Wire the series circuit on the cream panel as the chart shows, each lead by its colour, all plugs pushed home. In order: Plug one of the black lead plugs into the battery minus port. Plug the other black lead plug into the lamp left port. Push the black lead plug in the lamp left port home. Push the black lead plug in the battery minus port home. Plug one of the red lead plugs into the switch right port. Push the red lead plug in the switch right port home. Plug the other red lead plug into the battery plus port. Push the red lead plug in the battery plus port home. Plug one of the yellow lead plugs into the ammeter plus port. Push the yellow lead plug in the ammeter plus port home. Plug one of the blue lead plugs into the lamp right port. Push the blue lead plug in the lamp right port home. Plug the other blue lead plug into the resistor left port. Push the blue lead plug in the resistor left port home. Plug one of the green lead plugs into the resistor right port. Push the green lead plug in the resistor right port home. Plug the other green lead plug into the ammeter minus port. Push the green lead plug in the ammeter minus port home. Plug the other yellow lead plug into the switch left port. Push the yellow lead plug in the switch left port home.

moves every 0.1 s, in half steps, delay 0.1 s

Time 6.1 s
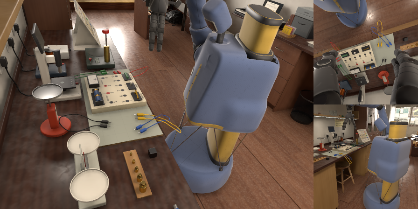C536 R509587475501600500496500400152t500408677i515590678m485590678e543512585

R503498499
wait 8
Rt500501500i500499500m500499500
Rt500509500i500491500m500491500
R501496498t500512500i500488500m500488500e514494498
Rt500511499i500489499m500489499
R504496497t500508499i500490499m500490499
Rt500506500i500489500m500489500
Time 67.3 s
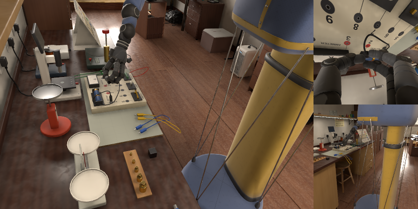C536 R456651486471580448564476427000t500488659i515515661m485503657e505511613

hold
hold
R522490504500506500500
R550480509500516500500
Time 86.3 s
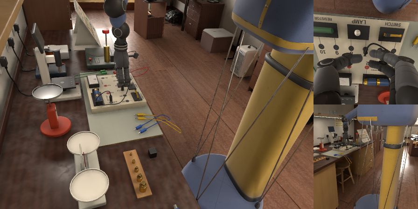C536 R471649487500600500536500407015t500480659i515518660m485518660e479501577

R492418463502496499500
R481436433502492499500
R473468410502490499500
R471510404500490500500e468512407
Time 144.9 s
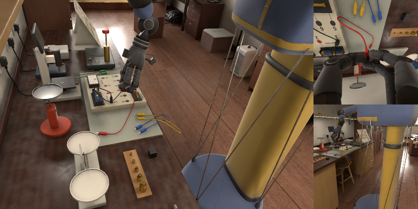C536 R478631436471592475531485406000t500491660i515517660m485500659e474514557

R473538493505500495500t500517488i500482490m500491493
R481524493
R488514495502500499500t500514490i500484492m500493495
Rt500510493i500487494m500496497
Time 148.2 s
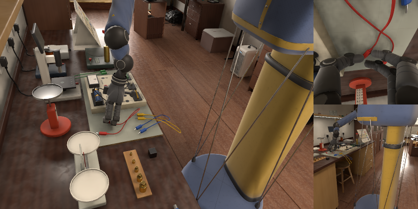C536 R464667433477596482526488404015t500481660i515525660m485513659e476532546

Ri500498500m500505501
R502494499499500502500i500495500
R504480499494500508500i500494500
R506464500488500516500i500495500
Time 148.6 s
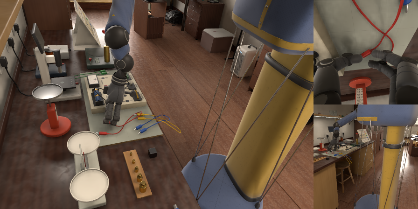C536 R464666433475595480526487404017t500480658i515521660m485517660e477531548

R509464504480500526500
R511472503476500532500e541540596
R512478505474500532500e558562606
R508484506481500522500e546546576
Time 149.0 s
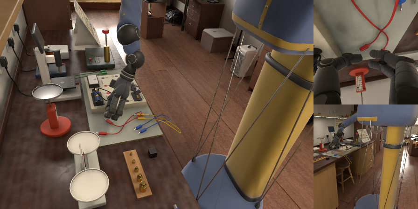C536 R465660433458584467529478407015t500480658i515519660m485518660e484538564

Re523520537
R501498498497500505500
R501500498
hold
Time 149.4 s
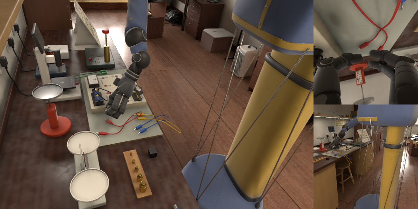C536 R465659434454581464530476408015t500480658i515519660m485518660e486540568

hold
hold
hold
R502498499
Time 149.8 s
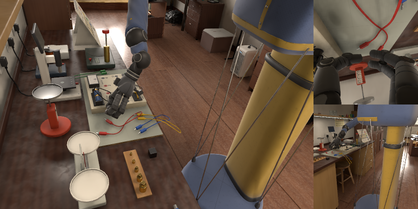C536 R465659434454581464530476408015t500480658i515519660m485518660e486540569

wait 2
R504502499502522493500
R505508496506542484500
R506510492508552483500e504560431
R504506493507554488500e507564419
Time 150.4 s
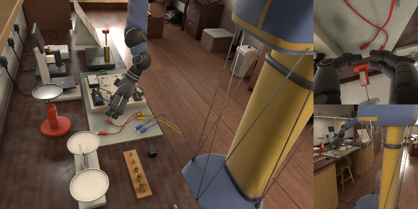C536 R466660434454585474511476404015t500480658i515518660m485518660e487548561

R504504493508556490500
R505504495509550493500
R503502497508540498500e508548417
R503502497506534500500
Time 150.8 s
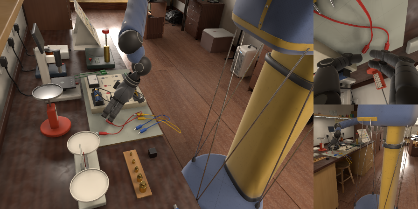C536 R466662434454588492478480404015t500480658i515518660m485518660e489558549

R503502495506532500500e497520422
R506504492506532498500e470474407
R504504493506530500500e442418389
R501502496507530502500e436392381
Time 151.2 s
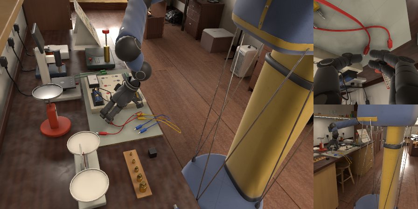C536 R467663434454589506455482412015t500480658i515518660m485518660e484555529

R502502499507530502500e449398383
R502500501507532502500e465414387
R502500499507532502500e478426390
R504506499507538504500e490430374
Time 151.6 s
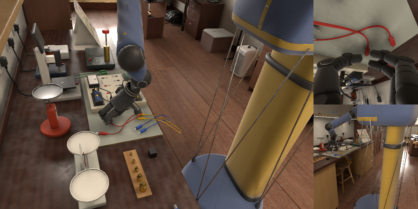C536 R467664434454587519438484423015t500480658i515518660m485518660e476537506

R502512499508546508500e503436354
R498516501507536509500e509454383
R494518502505518505500t500501500m500499500e508478438
R495512505t500504500m500495500e504494478
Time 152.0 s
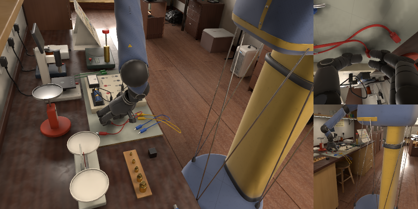C536 R467667434455583534422482440015t500480658i515518660m485518660e477527484

Re502500493
R502502501t500504500i500501501m500495500
Rt500504500i500501501m500495500
Rm500495500
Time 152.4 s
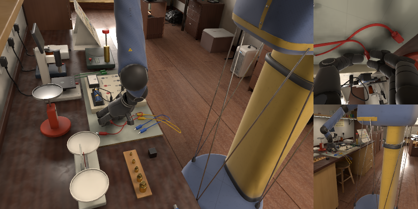C536 R466668435456583534421482441009t500484658i515519659m485513660e477527483

Rt500503500m500495500
Rt500504500i500502502
hold
Rt500504500
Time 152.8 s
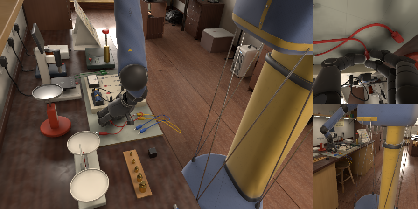C536 R466668435456583534421483441002t500489659i515519658m485507660e477527483

Rt500502497i500498500m500497498
Rt500507494i500493498m500493496
Rt500512490i500488495m500488493
R502496499
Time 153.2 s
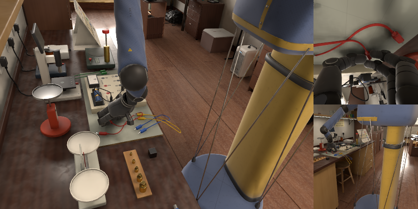C536 R466668435456583534421483441000t500491657i515519658m485504658e477527483

R502488499t500513492i500487496m500491495
R504476499e494474493
R504466499t500510494i500490497m500495497e491452484
R504456499t500507496i500492498m500497499e491448484
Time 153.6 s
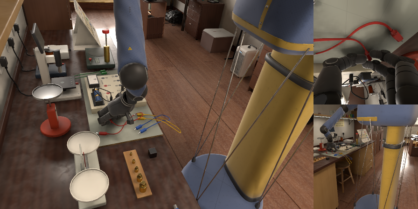C536 R466665435456583534421483441000t500491658i515518659m485501657e476521482

R502452499e492458494
R502464499t500506496i500494498m500498499
Rt500507496i500493498m500497498
hold
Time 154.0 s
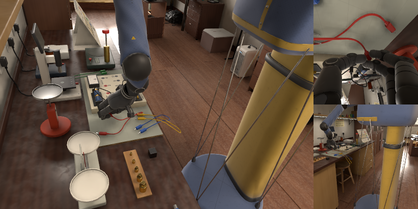C536 R466658435456583534421482441000t500490659i515517659m485502659e474515481

hold
hold
hold
R503496497
hold
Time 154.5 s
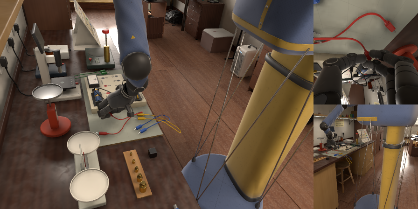C536 R466658435456583535421483441000t500490659i515517660m485502659e475515481

hold
hold
R505470509495500495500e488462518
R509442518489502491500e474432555
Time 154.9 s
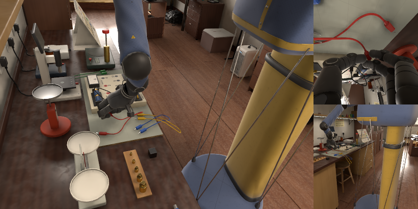C536 R466656435457584534421483441000t500490659i515517660m485502659e474512482

R507426527481502484500t500508495i500492497m500496498e465426605
R510428530473504478500t500510494i500491496m500494497e467440644
R509428533470504475500t500512493i500489495m500493496e473440665
R510442537470504475500t500513491i500488494m500492495
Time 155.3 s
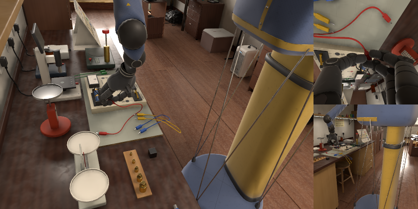C536 R468642441469593520418484446000t500491659i515517660m485501659e467498507

R512460542472504474500t500515490i500487493m500491494
R513472546472504473500t500515489i500486492m500490493
R511472547470504473500
R512476551470504473500t500516489i500485493
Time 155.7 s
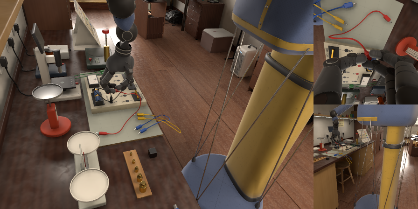C536 R471636450486599502414489451000t500492659i515517659m485500658e468495541

R515484554469504471500i500486493e541508669
R514492558469504469500
R514494558468504467500
R515498562467504463500
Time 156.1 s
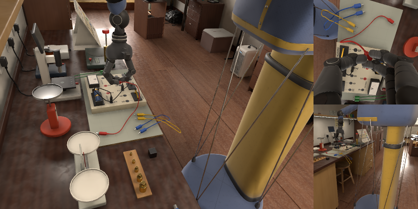C536 R474634462507598481411498455000t500492659i515516659m485500658e478497573

R517502576463504456500
R518504588458504452500e580538633
R517522584457504450500e566546596
R513552561459502449500e538568539
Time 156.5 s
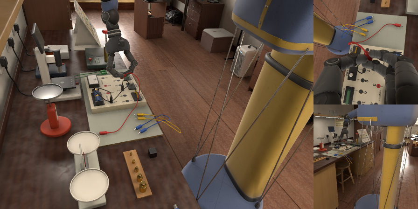C536 R478636478535583456411515456000t500492658i515516659m485500658e492504598

R507574527464502454500i500485492m500490494e510586491
R501572496471502462500e491584459
R500560479480500474500t500513492i500486493m500491495e484572448
R502546479489500484500t500512492i500487493m500492495
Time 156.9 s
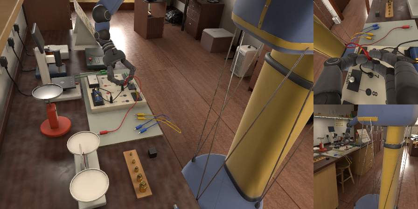C536 R479650479555559441417530452000t500492659i515516660m485500658e491520592

R505530486494500493500t500510494i500489494m500493496
R502512493t500511492i500490495
hold
hold
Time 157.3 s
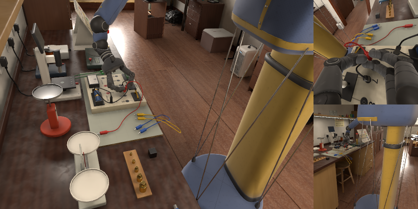C536 R479654477557555439418531451000t500492659i515516660m485500658e491525589

hold
hold
hold
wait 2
R513498501
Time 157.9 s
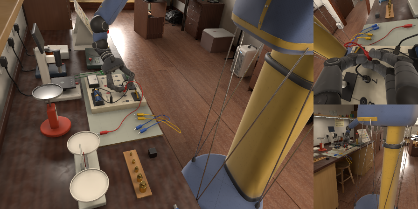C536 R479654477557556439418531452000t500492659i515516660m485500658e491525589

R521500500
R519500501
R508500500
R501502498
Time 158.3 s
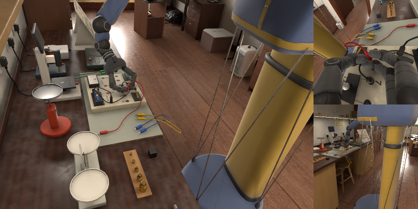C536 R482655478557556439418531452000t500492659i515516660m485500658e492525590

R501504498
R501504498
R500504500
R500504500
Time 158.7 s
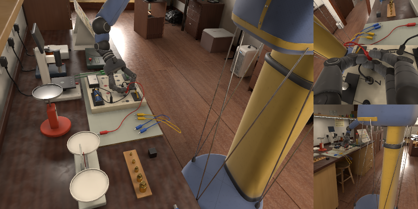C536 R481656478557556439418531452000t500492659i515516660m485500658e491526590

hold
R500502500
hold
R498498499
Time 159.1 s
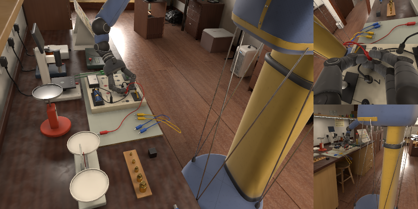C536 R481657478557556439418531452000t500492659i515516660m485500658e491526589

R496496499502500501500
R494496500
R494496502505500503500t500512492i500489495
R494496502506500507500t500511492i500490495
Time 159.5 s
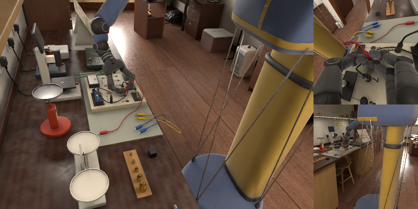C536 R479657478556557441418531452000t500492659i515516660m485500658e491525589

R494496500507500509500
R496496499508500508500
R496496499511500509500
R500498500514500513500e496480501
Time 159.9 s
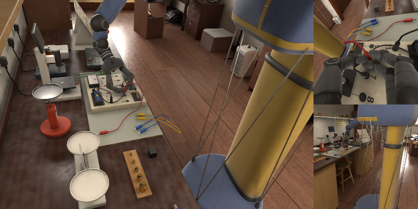C536 R478657478553564444416529454000t500492659i515516660m485500658e490523589

R502500499514502513500
R503500497508500508500t500512492i500489495
R503498497503500503500i500490495
Rt500511492
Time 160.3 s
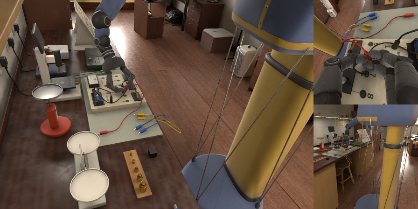C536 R478657479548570448414526456000t500492659i515516660m485500658e490520590

R502498499
R504494499
R505472495502498501500
R505448488505496505500e489464499
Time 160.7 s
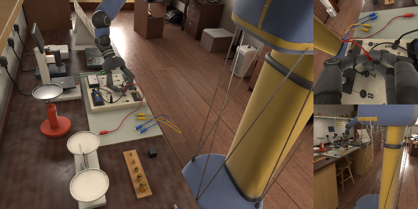C536 R478656479548571449414526456000t500492659i515516660m485500658e490519590

R505430480512490513500t500512492i500489495
R504428468520484519500
R497446443528476527500t500514490i500488494m500491495
R487472416533470537500t500515489i500487493m500490494
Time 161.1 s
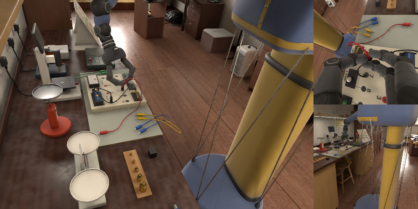C536 R477643472543583463416521450000t500492659i515516660m485500658e484507584

R483492399536466546500i500486493e432478353
R481502395537464552500t500516489e445516347
R484506397534462557500e460546347
R485510400529462560500e472558354
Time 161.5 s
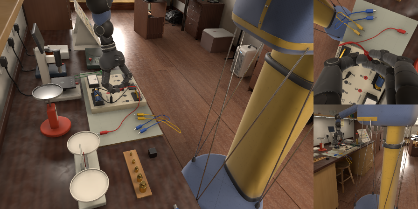C536 R472643453516598493426507433000t500492659i515516660m485500658e473508555

R486520413522466558500e480544360
R487534429516470551500
R487542452512474544500
R490548472508480537500
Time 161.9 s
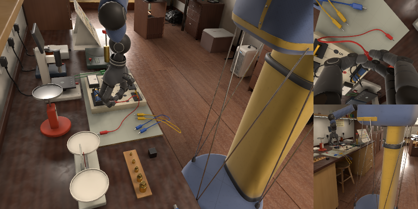C536 R468650438481598504443493418000t500493659i515517660m485500658e470515530

R494548487504484530500
R496548495503486526500
R497546497503488524500e506530476
R497544497501490520500e506528478
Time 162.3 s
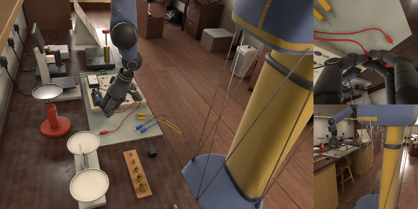C536 R466659436463593504454485412000t500493659i515517660m485500658e471521523

R496544495500492515500e508530485
R495542497500494508500t500512492i500488494m500492495e507526494
R495524497t500504497i500496498m500497498e506518498
Rt500499500i500501500m500501500
